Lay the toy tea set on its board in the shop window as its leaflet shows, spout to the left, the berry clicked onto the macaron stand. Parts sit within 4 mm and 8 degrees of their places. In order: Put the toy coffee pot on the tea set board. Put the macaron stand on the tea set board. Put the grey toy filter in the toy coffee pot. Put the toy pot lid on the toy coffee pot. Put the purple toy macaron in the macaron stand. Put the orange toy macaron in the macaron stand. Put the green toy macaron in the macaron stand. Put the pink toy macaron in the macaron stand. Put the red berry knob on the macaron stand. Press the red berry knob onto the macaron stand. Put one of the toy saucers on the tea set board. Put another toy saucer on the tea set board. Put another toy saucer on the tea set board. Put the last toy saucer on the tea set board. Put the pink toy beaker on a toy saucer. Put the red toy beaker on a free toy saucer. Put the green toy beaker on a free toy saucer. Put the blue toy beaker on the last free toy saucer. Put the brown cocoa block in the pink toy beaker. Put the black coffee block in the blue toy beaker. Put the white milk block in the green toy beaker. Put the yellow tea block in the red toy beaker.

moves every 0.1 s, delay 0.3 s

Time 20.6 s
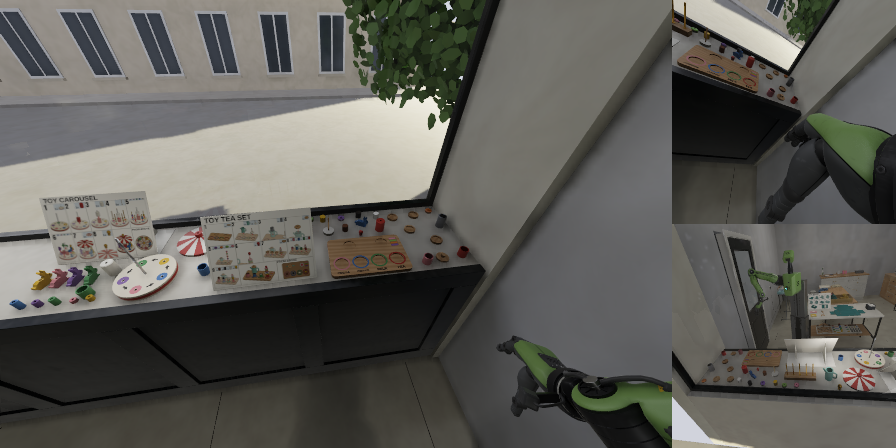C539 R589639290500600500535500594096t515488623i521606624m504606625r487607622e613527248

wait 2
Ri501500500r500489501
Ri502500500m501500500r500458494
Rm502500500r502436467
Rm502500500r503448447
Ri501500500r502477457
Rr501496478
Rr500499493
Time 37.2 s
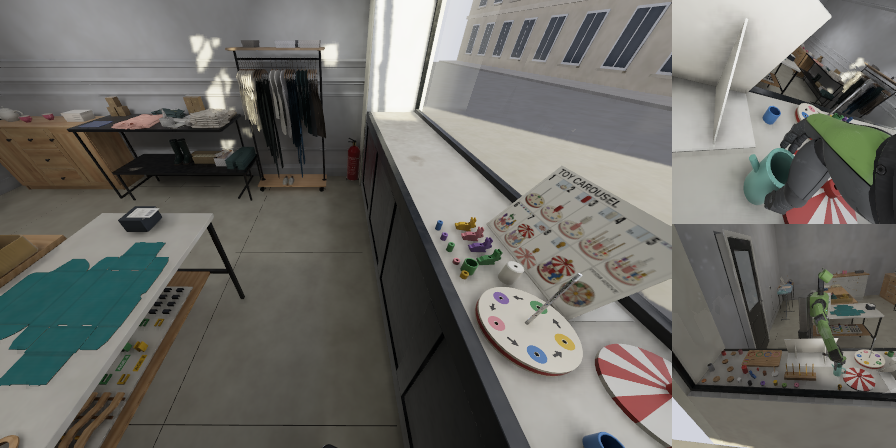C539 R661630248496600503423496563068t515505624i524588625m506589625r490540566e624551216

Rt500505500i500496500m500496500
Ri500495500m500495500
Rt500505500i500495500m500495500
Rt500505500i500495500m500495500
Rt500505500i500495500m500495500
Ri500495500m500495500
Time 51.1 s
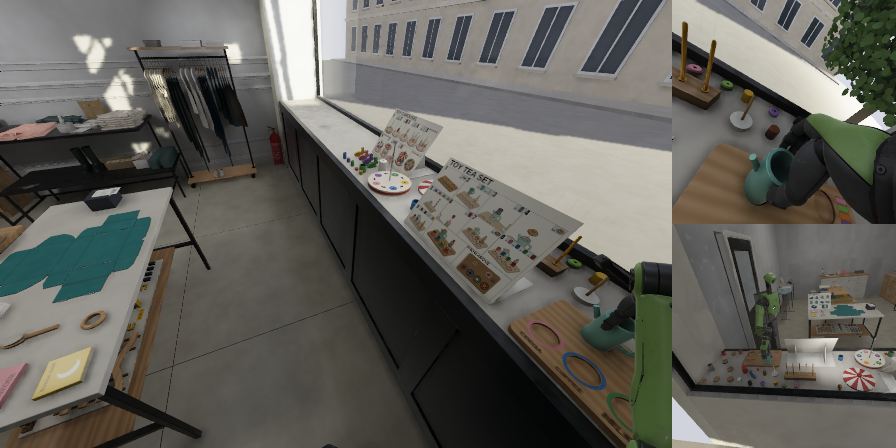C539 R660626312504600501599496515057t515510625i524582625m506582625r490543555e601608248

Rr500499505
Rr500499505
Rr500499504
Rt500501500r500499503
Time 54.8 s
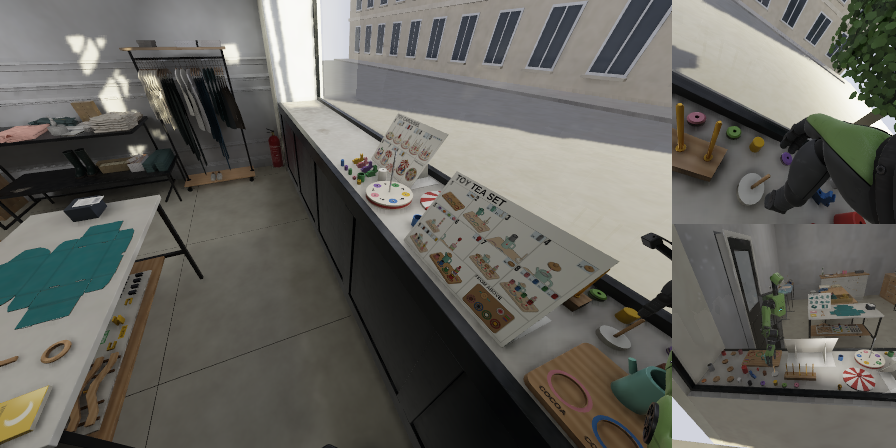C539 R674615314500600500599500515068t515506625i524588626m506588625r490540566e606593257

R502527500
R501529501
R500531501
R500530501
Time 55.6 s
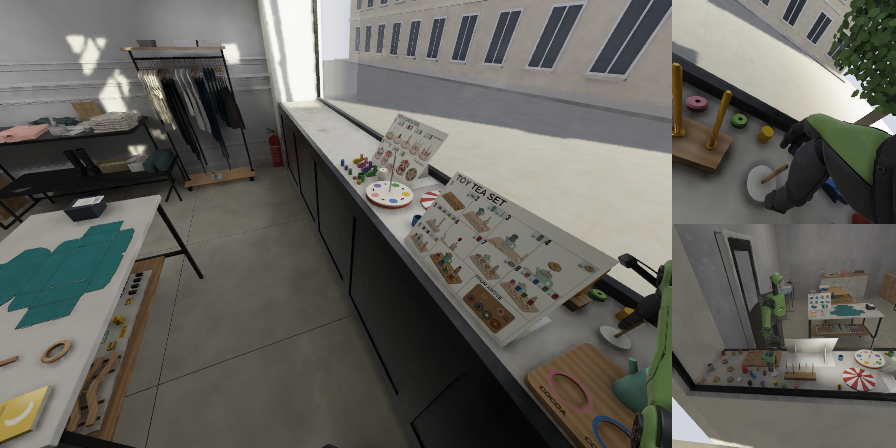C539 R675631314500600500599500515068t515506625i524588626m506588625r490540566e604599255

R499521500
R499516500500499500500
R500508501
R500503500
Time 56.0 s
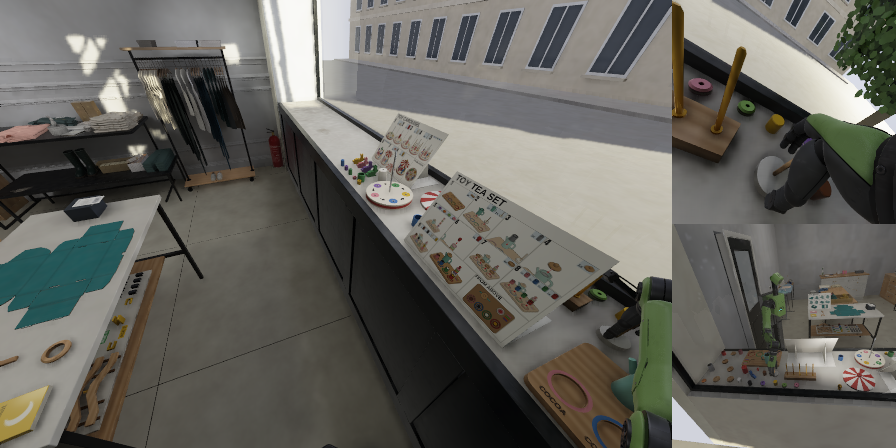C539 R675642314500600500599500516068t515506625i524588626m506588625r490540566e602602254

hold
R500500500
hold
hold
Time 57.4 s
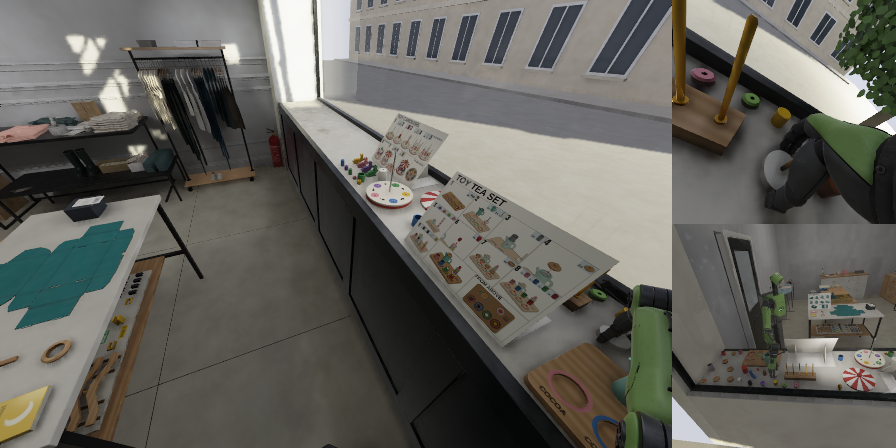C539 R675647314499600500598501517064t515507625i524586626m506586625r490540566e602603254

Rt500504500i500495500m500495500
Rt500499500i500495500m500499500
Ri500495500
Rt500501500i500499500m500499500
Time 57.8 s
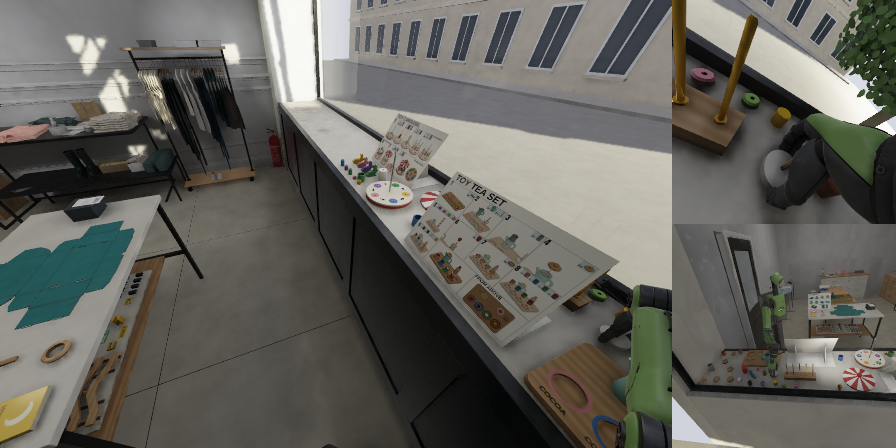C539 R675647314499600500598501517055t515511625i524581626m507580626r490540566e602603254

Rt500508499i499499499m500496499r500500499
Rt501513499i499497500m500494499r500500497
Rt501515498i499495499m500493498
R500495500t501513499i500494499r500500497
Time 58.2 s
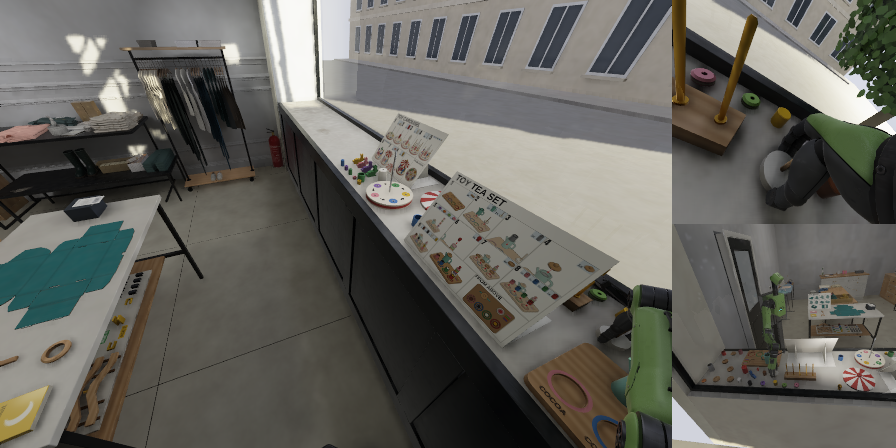C539 R675647314499600500598501517053t515510625i524578625m506579626r490540566e602603254

R500486500500501499500t500514499i500492499m500492498r500500497
R500473500
R500461500500502500500r500500497
R500454501500502500500
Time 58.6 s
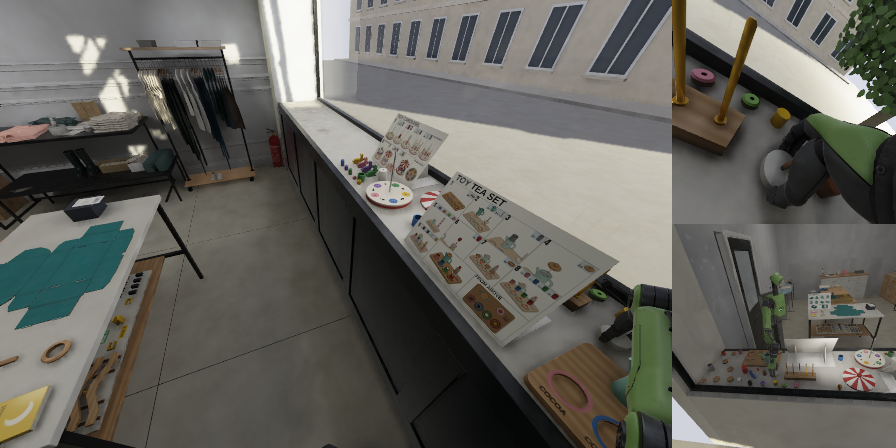C539 R675646314500600500599500517051t515512624i524578625m506579625r490541563e602603254

R499455500r500501497
R499463499
R500471500
R500482500t502514499r500501498
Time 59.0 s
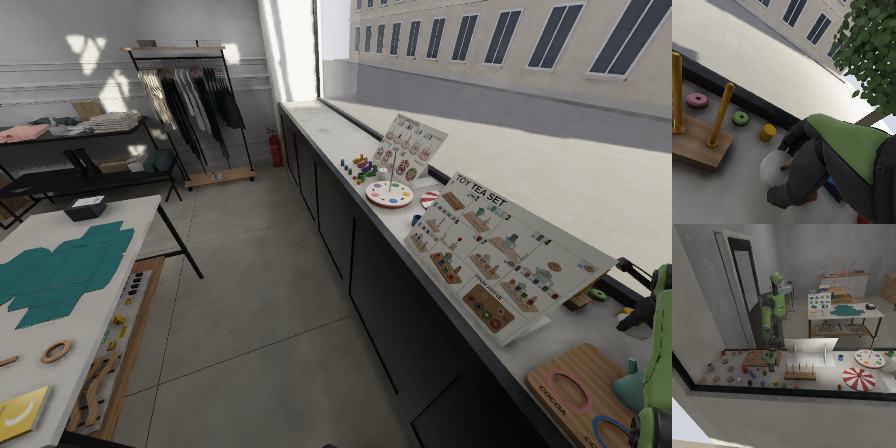C539 R675630315500600500599500515051t515512624i524577625m507578625r490541559e604599255

hold
hold
hold
hold
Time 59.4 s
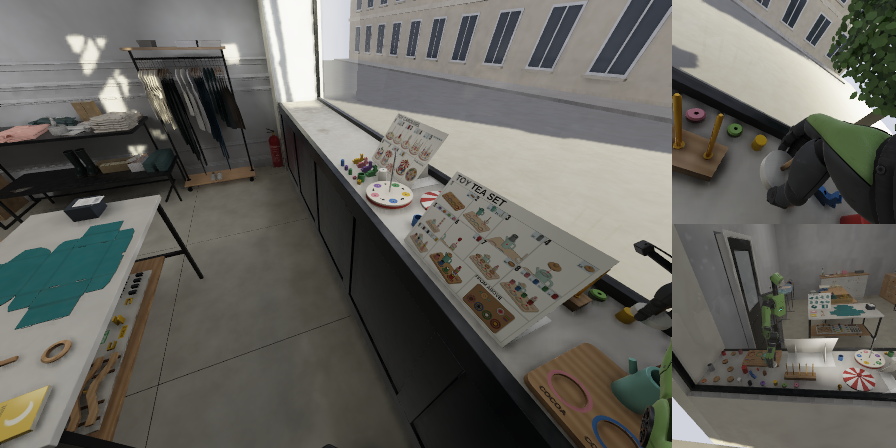C539 R675619314500600500599500515051t515512625i524577625m507578625r490542556e606595256

B499500499
B491500494
B476500484
B460501472
R499496493 B449502464
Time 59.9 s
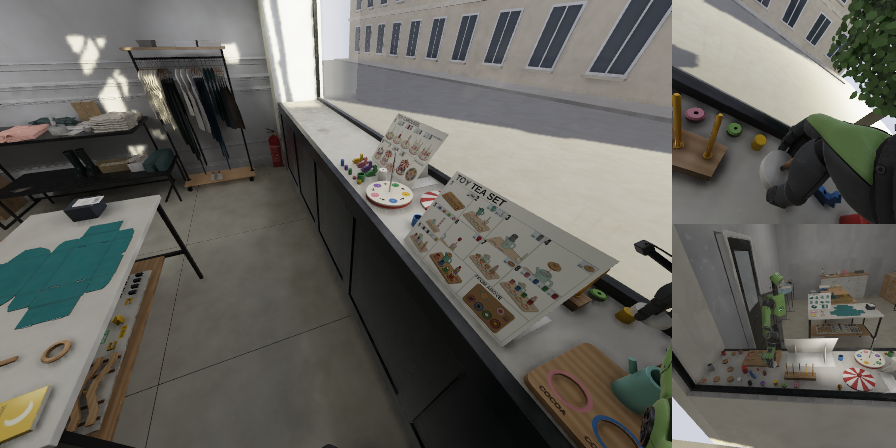C539 R675620314500600500599500515051t516512625i524578625m507578625r490542556e606595256

B446502462
B451502468
B464501476
B481500488
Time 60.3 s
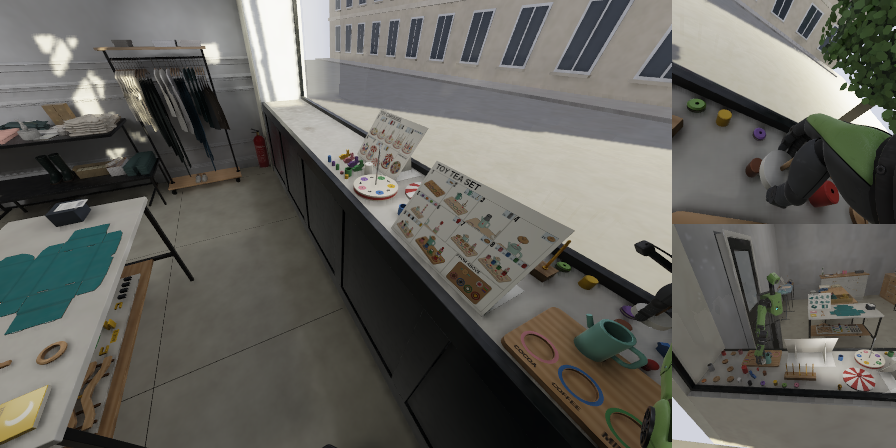C539 R675619314500600500599500515051t516512625i524578625m507578625r490542556e606595257

R500502506
hold
R500501502
hold
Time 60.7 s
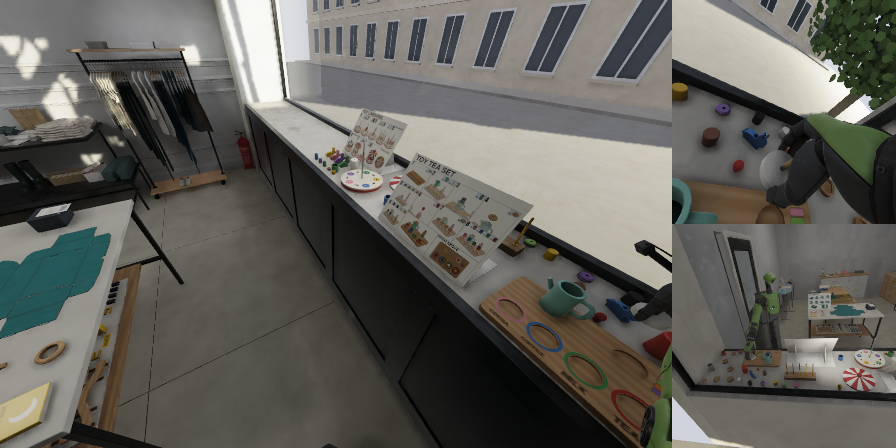C538 R676619315500600500599500515051t516512625i524578625m507578625r490542556e606595258

hold
hold
hold
R497508494500503500500
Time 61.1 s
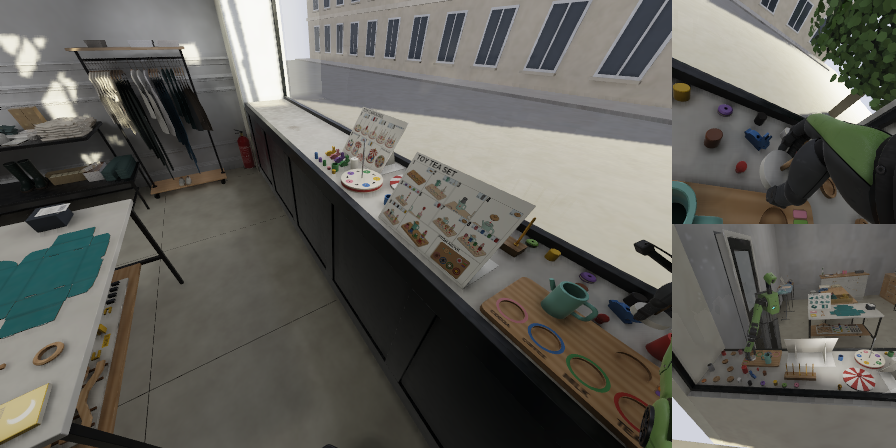C539 R675619314500600500599500515051t516512625i524578625m507578625r490542556e606595257

R493515485500507500500
R490524476500511500500
R489529473500514500500
R488530473500514500500
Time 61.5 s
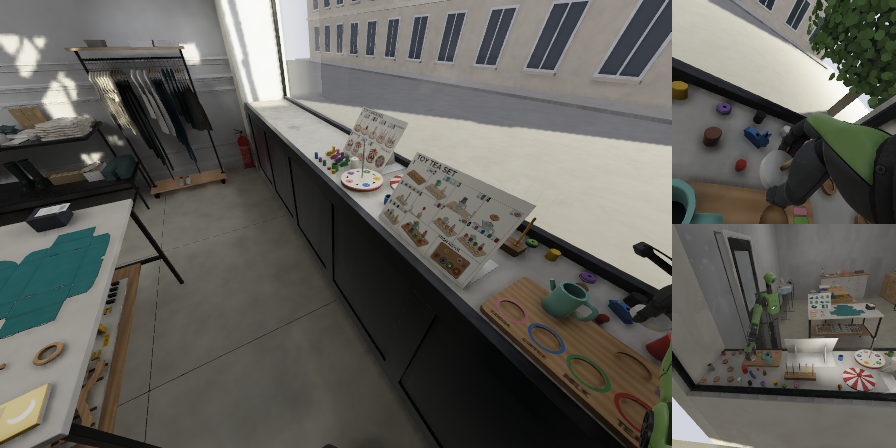C539 R674623311500600500599500510051t516512625i524578625m507578625r490542556e605598253

R489527476500512500500
R492520482500509501500
R495513487500507501500
R497507493
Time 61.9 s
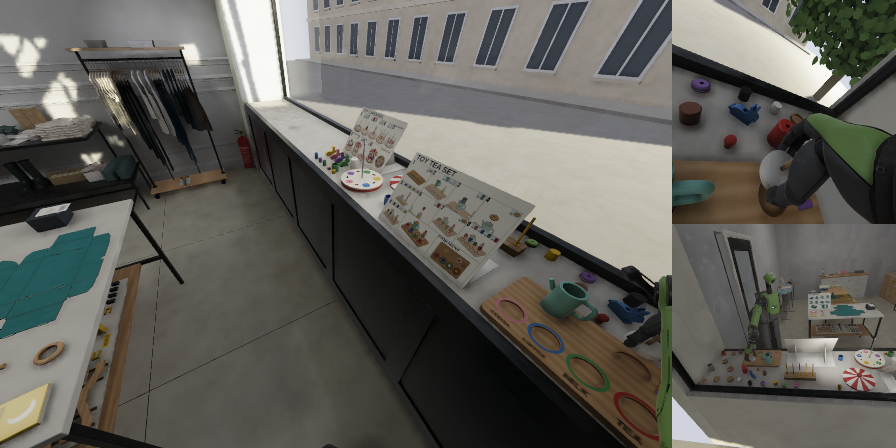C539 R670633302501600500600499494051t516512625i524578625m507578625r490542556e604605246

R498503497
R499500500500500500500
Rt500514498m500493499r500501500
R500500500
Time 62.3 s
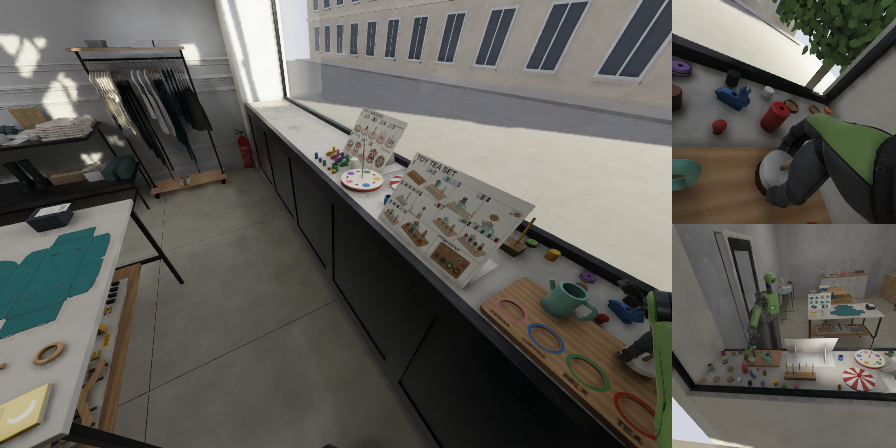C539 R668638297500600500599500485051t516512625i524578625m507578625r490542556e603609241

hold
R500501500
R500505500
R500510500
R500512500500499500500
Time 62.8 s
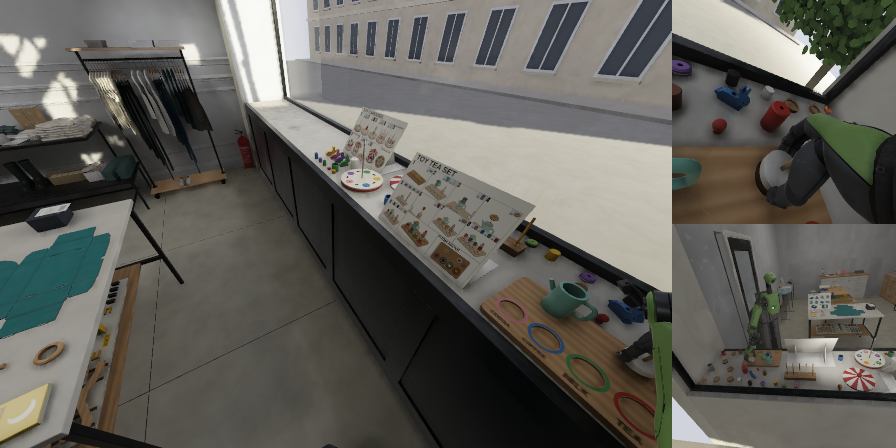C539 R668638297500600500599500485051t515512624i524578625m507578625r490543556e603609241

R500510500
R500506500
hold
hold
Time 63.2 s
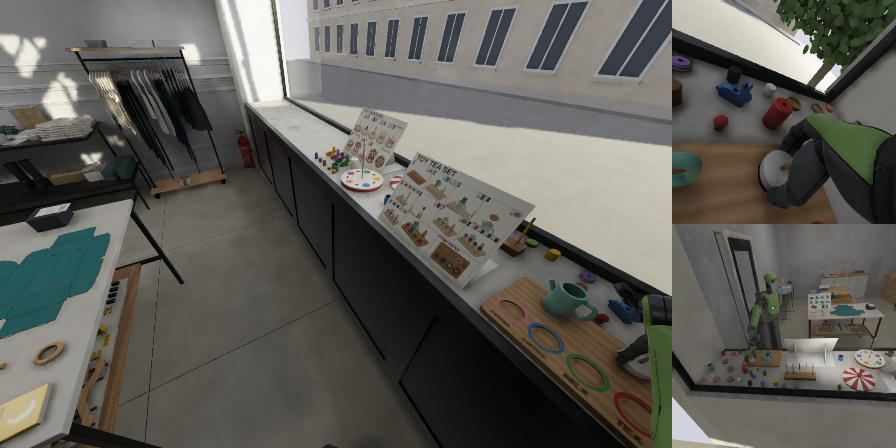C539 R668642297500600500599500486051t515512624i524578625m507578625r490543556e603610240

Rt501507500i499497500m500496500
Rt500499500i500499500m500499500
Rt500498500i500501500m500502500
Rt500498500i500503500m500503500
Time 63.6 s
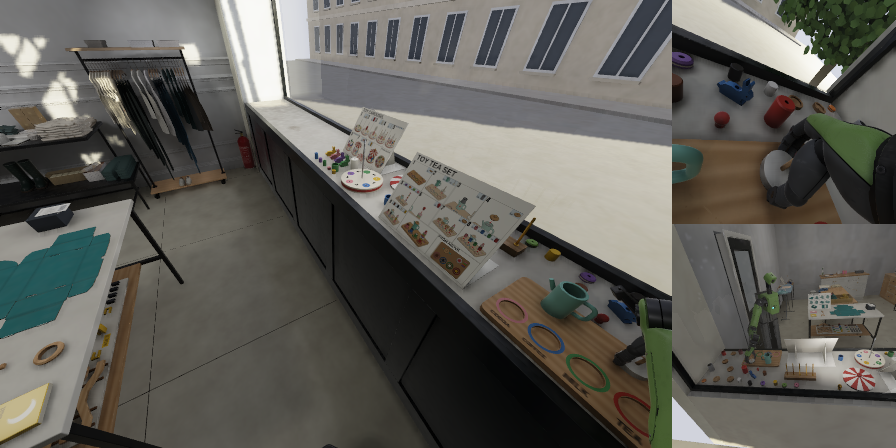C539 R668643297500600500599500486051t515512624i524578625m507578625r490543556e602610240

Rt500497500i500505500m500505500
Rt500495500i500508500m500508500r500499502
Rt500497500m500509500r500498506
Rt500499500m499508500r500497507
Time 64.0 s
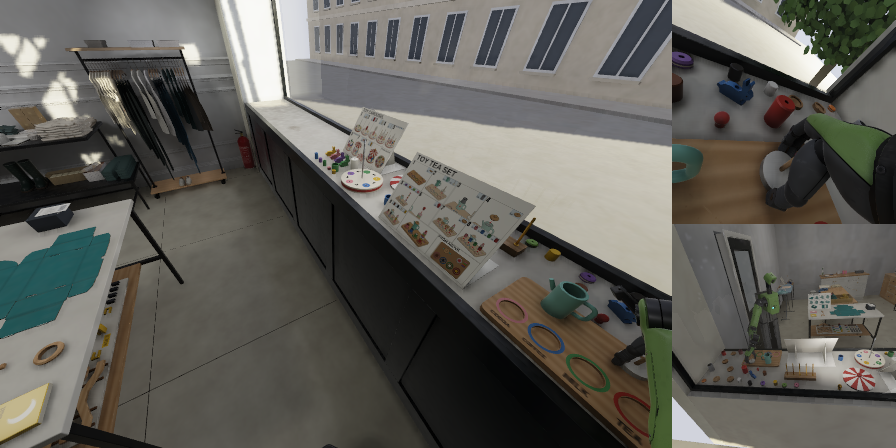C539 R668643297500600500599500486057t515509624i524581625m507580625r490543556e602610240

Rt500501500r500498506
Ri499500500r500499504
Rt500501500
Rr500500502
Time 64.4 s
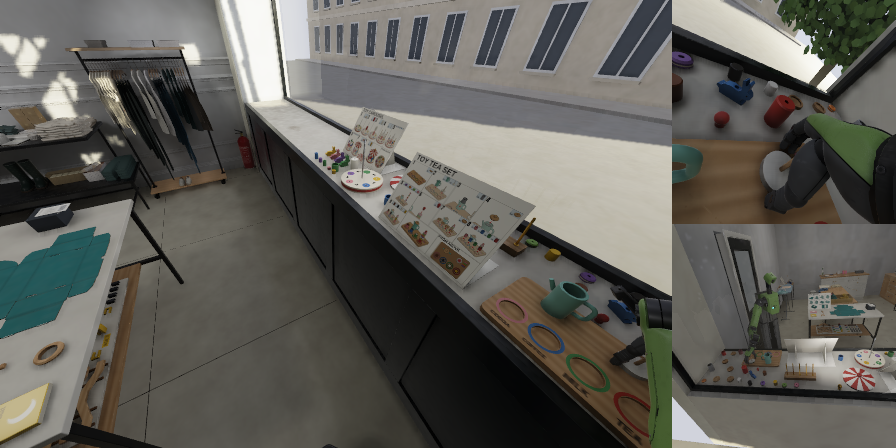C539 R668643297500600500599500486067t515506624i524587625m506589625r490540563e602610240

R500496501m500499500
R500489501500501500500
R499479501499500500500m501498500
R498472502497497500500m501498500
R496469505496492500500m500498500
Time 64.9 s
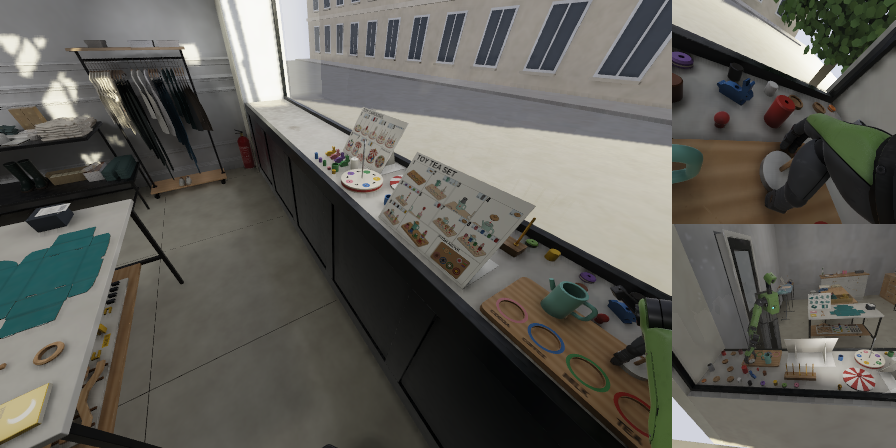C539 R668643297500600500599500486066t515507624i523587625m506590625r490540566e602610240

R494473507494488500500
R492478508493486501500
R491482509493485500500
R491483510494485500500
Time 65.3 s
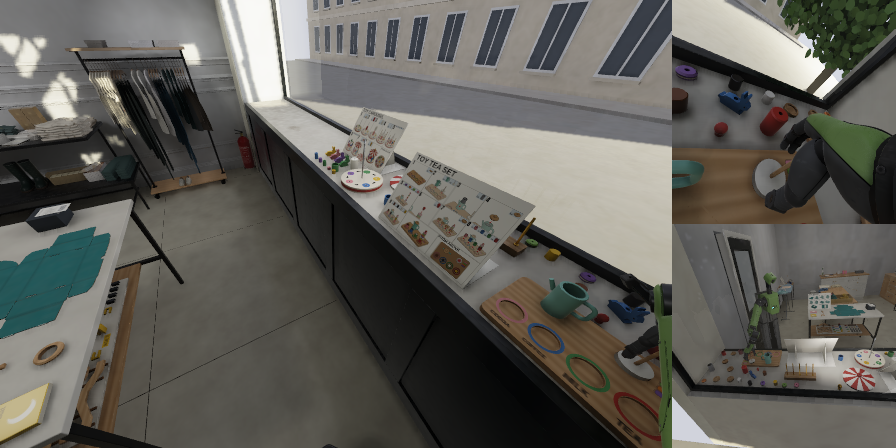C539 R667631299500600496600500493065t515507624i523587625m506587625r490540566e604606243

R491485510494485499500
R489485511494484499500
R487485513494483499500
R488485513495485499500
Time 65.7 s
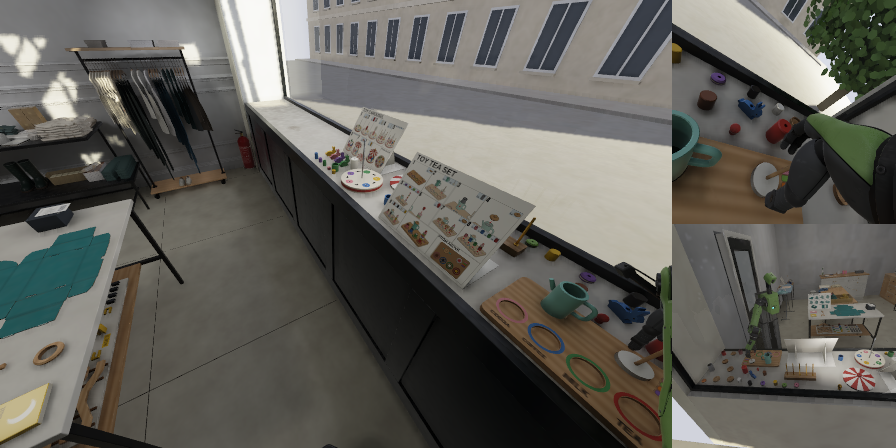C539 R664624301501599488599500512065t515507624i523587625m506587625r490540566e604605245

R490488510498490499500
R493491507
R497496503500498500500
hold
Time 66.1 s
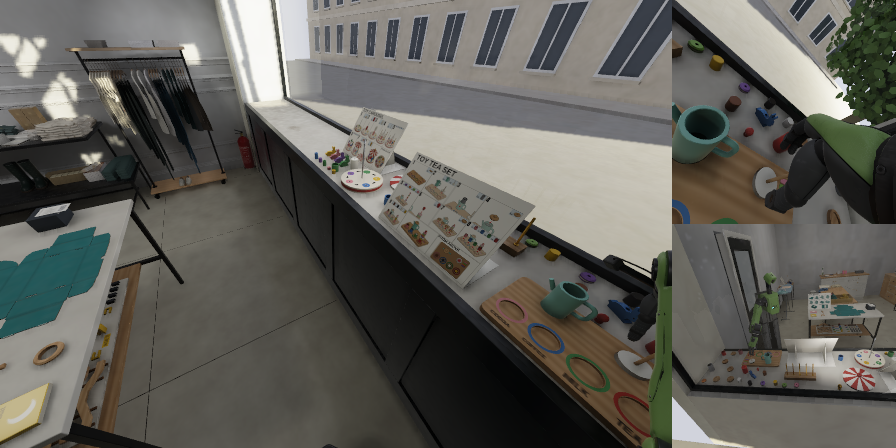C539 R660618306507598481594500534065t515507624i523587625m506587625r490540566e603605249

hold
hold
B500500496
B500500483
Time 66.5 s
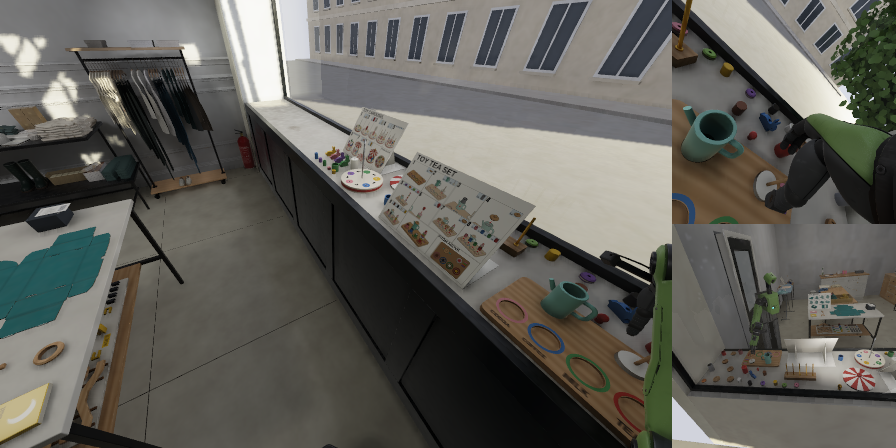C539 R658616308508598480592500538065t515507624i523587625m506587625r490540566e603604250

B500500465
R501499498500501500500 B500500448
B500500437
B500500432
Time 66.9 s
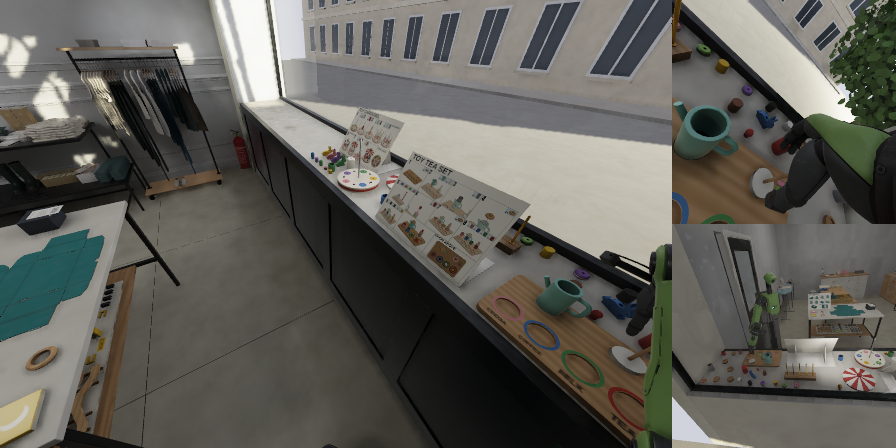C539 R658616307508598480592500538065t515507624i523587625m506587625r490540566e603604251

R500500500 B500500432
B500500438
R499500500 B500500450
B499500466
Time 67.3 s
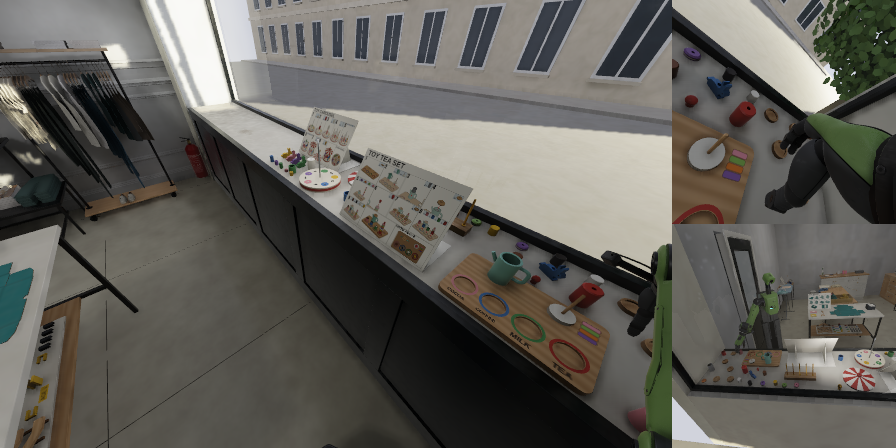C539 R658616307508598480593500538065t515507624i523587625m506587625r490540566e603604250

R498500501 B500500484
R498500502 B507500490
R499500502500500500500 B521500483
B537499469
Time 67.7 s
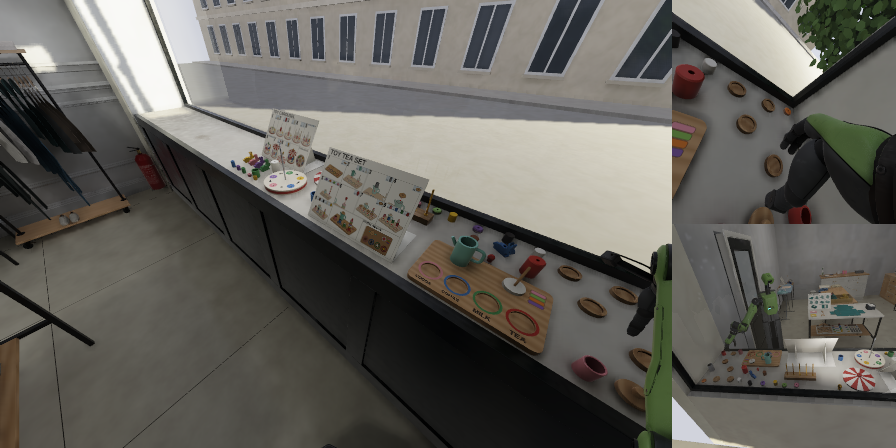C539 R658616307508598481593500538065t515507624i523587625m506587625r490540566e602604251

R503503503 B550498459
R503503502 B556498454
B557498453
B550498458
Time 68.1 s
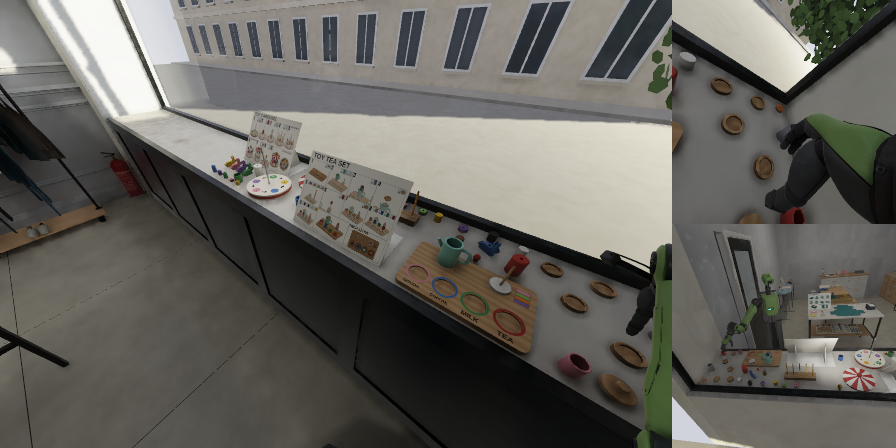C539 R658615308508598481593500538065t515507624i523587625m506587625r490540566e602604250

B539499466
B523500480
R498498498
R497497498
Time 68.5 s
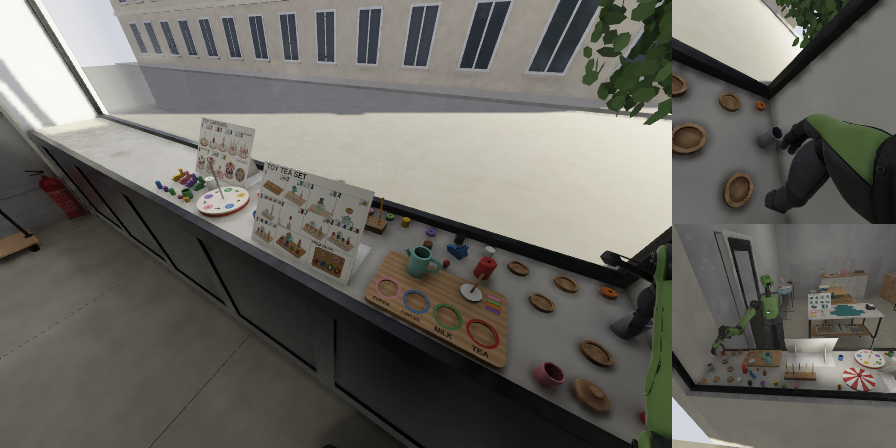C539 R658616307508598480593500538065t515507624i523587625m506587625r490540566e601604248

hold
hold
hold
hold
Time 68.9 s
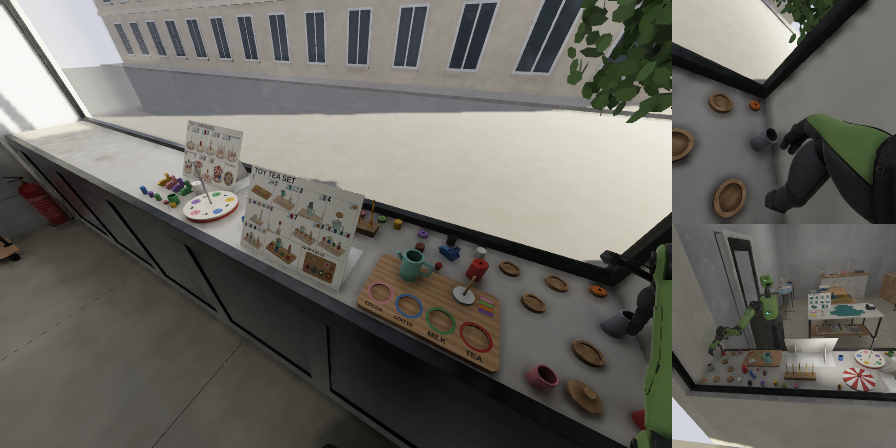C539 R658616308508598481593500538065t515507624i523587625m506587625r490540566e603604250

hold
hold
R508503505500498500500t500505500i500495500m500495500
R519508511500496500500
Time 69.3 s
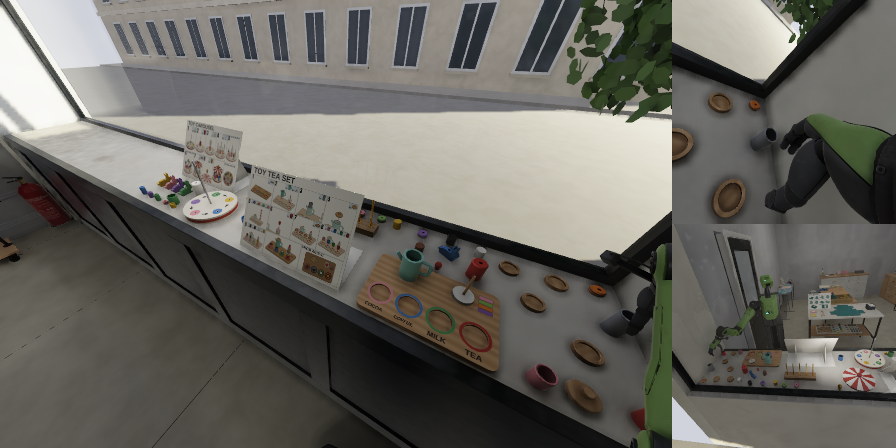C539 R658616307508598481593500538065t515507624i523587625m506587625r490540566e603604250

R529513517500494500500t500505500i500495500m500495500
R535515520500493500500t500503500i500499500m500499500
R535515520501492499500t500508500i500497500m500497500r500500498
R531513518501492499500t500501500i500499500m500499500r501500500
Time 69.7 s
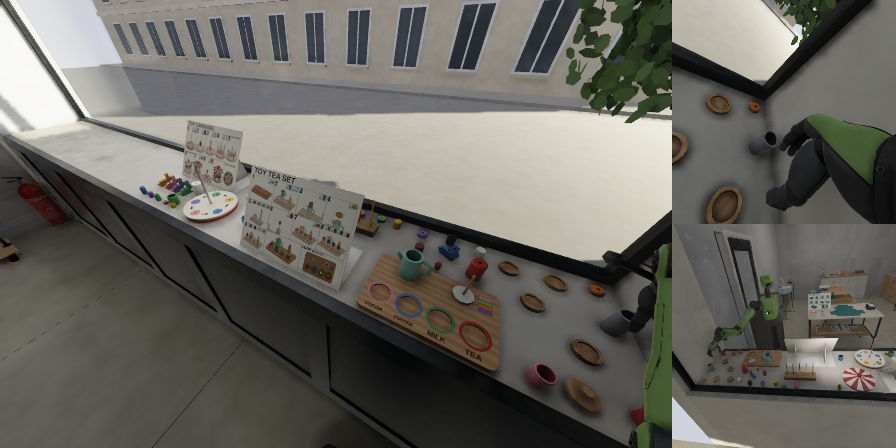C539 R663618310508598481591501541057t515511624i523582625m506583625r490540566e603603252

R523510514501493499500t500499500
R516507511501494499500i500501500r500500501
R509504506
R504501503
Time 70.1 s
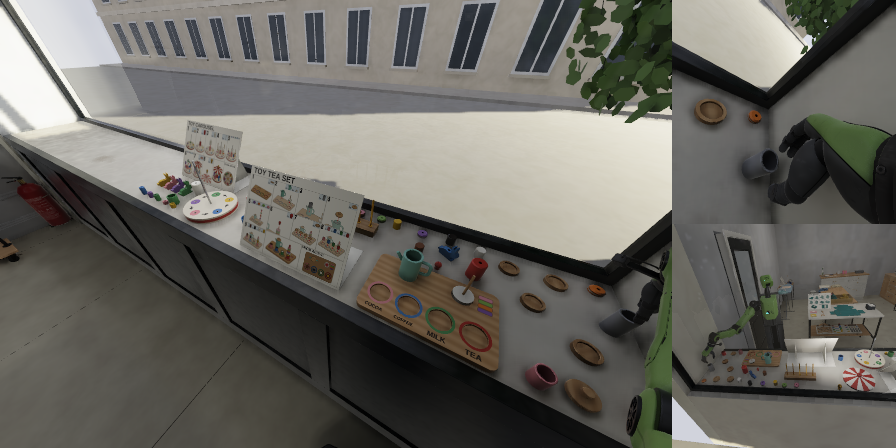C539 R677624318510598482586501550050t515515624i523580625m506580625r490540565e604595259

hold
hold
R500499500
hold
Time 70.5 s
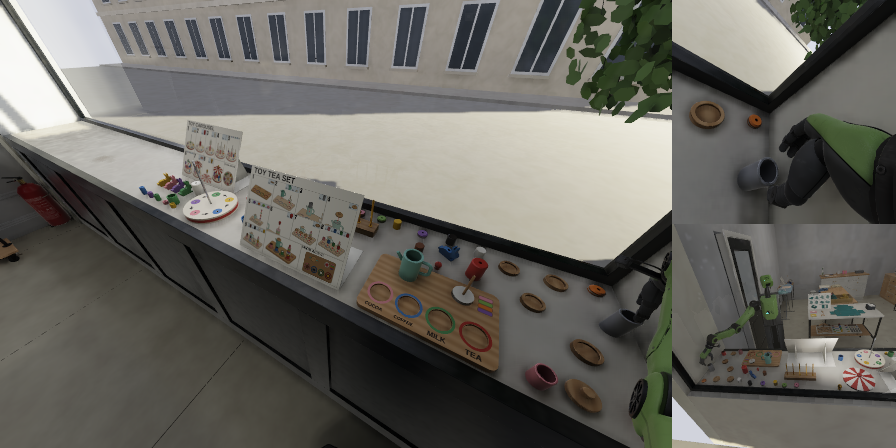C539 R680626320511598483584500554053t515513624i523581625m506581625r490540566e604590262

R500501500
R500510501500499500500
R501520501499498500500
R501522501
R500517501
R499510500
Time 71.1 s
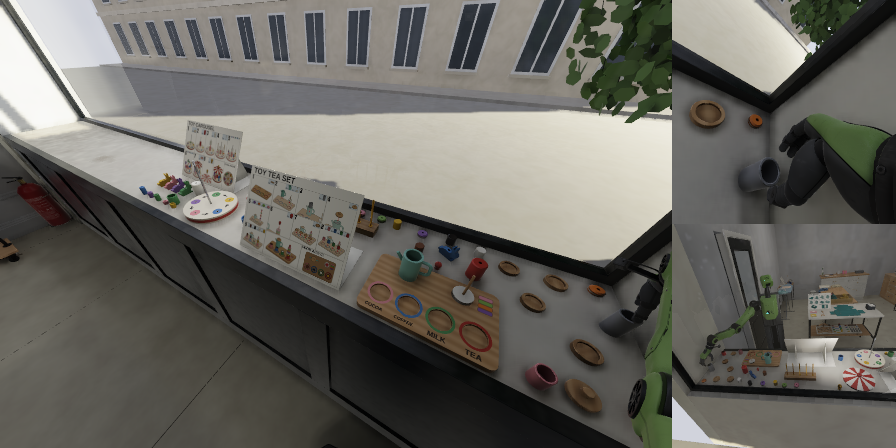C539 R680628320511598483584500555053t515513624i523581625m506581625r490540566e604590262

R499505500
R500501500
hold
hold
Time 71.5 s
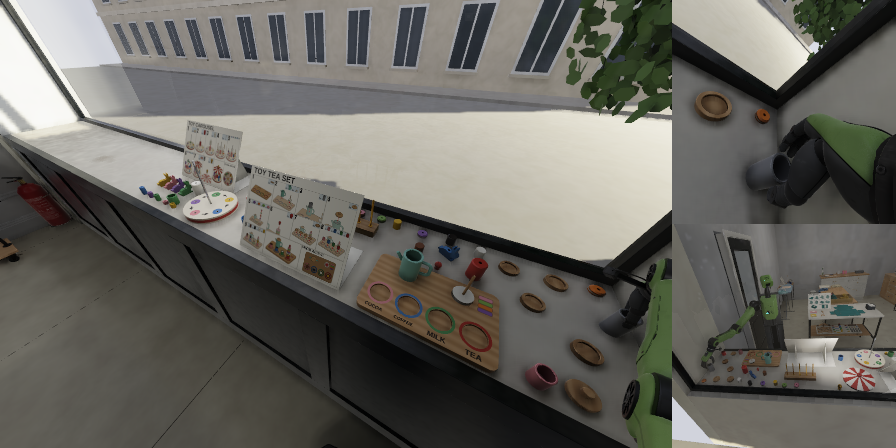C539 R680634320511598482583500555053t515513624i523581625m506581625r490540566e604592262

Rt500505500i500495500m500495500
hold
Rt500505500i500495500m500495500
Rt500504500i500495500m500495500
Rt500504500i500495500m500495500
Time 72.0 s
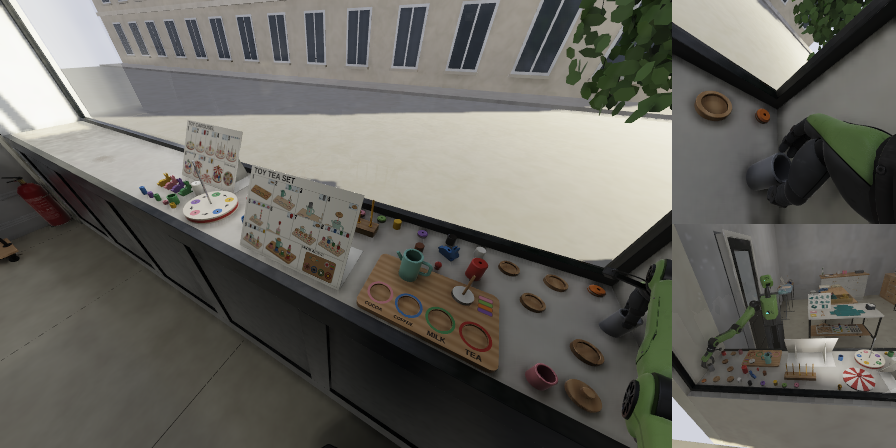C539 R680634320511598483583500556049t515515624i523579625m506578625r490540566e604592262

Rt500504500i500495500m500495500
Rt500499500i500499500m500495500
Rt500503500i500498500m500499500
Rt500509498i500496499m500498499r500500498
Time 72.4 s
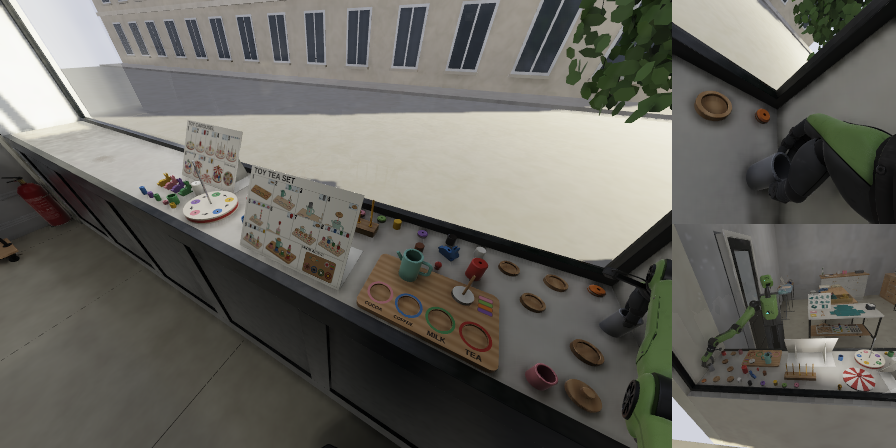C539 R680634320511598483583500556039t515518625i523573626m506572625r490540566e604592262

Rt501515497i500494498m500497498r500500497
R498496501m500495498
R496489503t501513498i499492499m500494498r500500497
R488483509500498500500r500500497
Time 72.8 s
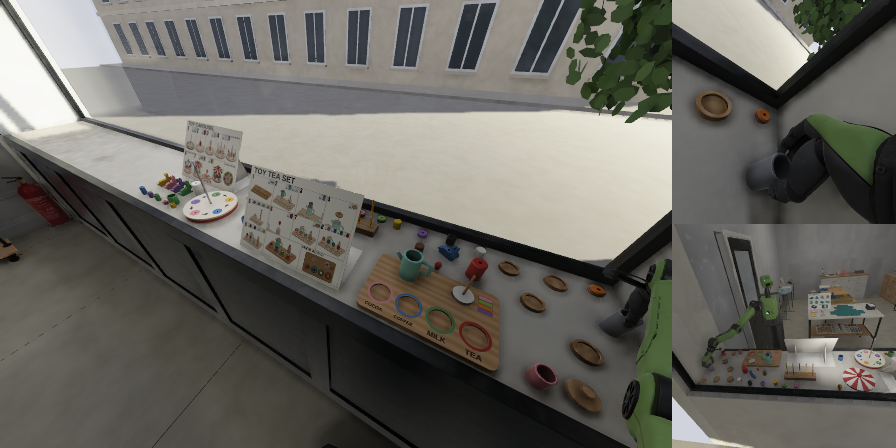C539 R680634320511598483583500556038t515519624i524572626m506571625r490540565e604592262

R476480517500496500500
R465481524500493500500r500500497
R458483528500490500500
R456485530500488500500r500501497
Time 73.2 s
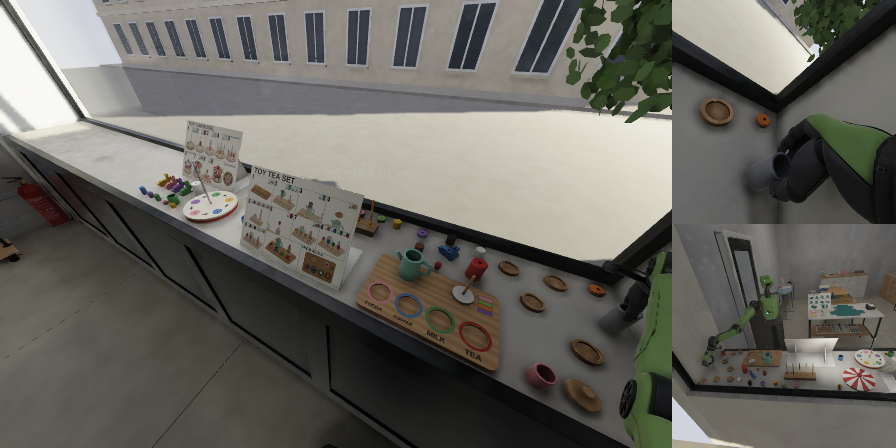C539 R677630323512598483582500557037t515520624i524572626m506571625r490540561e603592263

R455485531500487500500
R455485531500486500500
R454485532500486501500t502513498r500501499
R455485532500485501500
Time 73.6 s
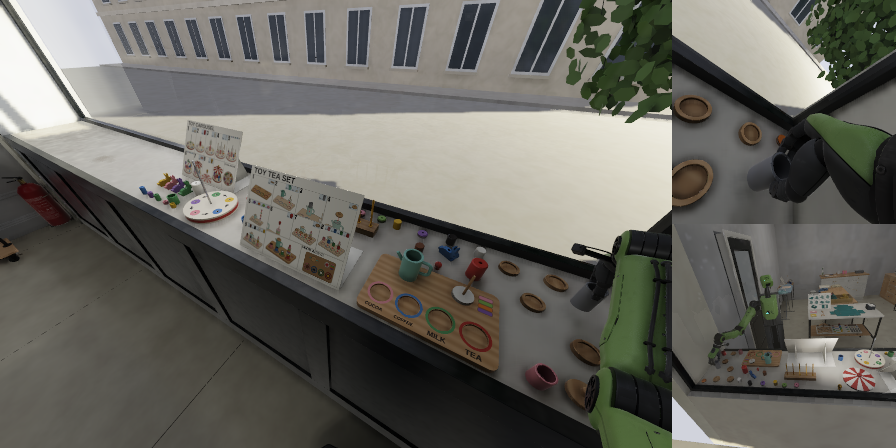C539 R658622336515598485571500570037t515520624i524572626m506571625r490541558e596598267

R455485532500485500500
R454485531500485500500r500501499
R454485532500485500500
R454485532500484500500
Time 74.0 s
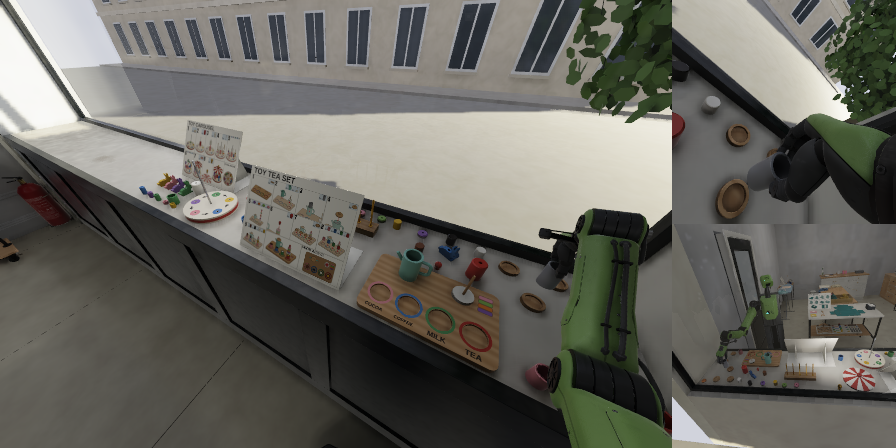C539 R642617347517598488557500582036t515520624i524572626m506571625r490542557e590599273

R454485532500485500500
R454485531500485501500
R455485531500485500500
R455485531500485500500
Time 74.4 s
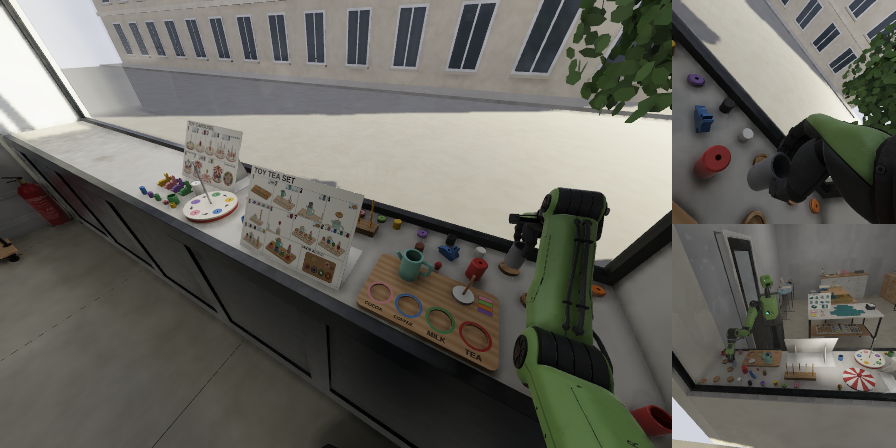C539 R624611360520598492537500593036t515520624i524572626m506571625r490543556e581597281

R455485531500486500500
R458486529500488500500
R463488525500490500500
R470490520500492500500
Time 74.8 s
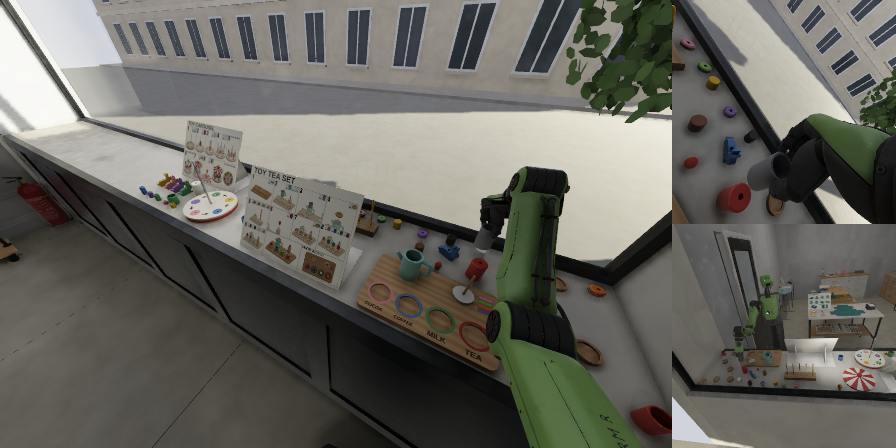C539 R606604373521598496517500599036t515520624i524572626m506571625r490543556e572592290

R478493515500494500500
R486496509
R493498504501499500500
hold
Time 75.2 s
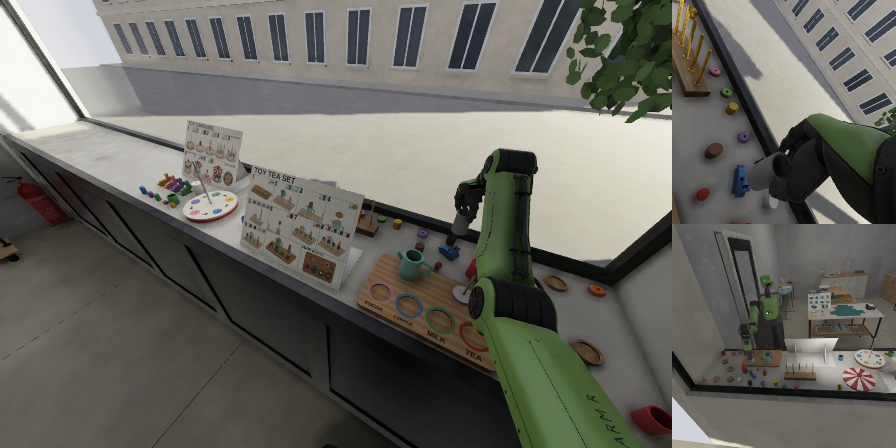C539 R592600383521598499503500600036t515520624i524572626m506571625r490543556e565584296

hold
R500500500500500500500
B496500503
B485500509
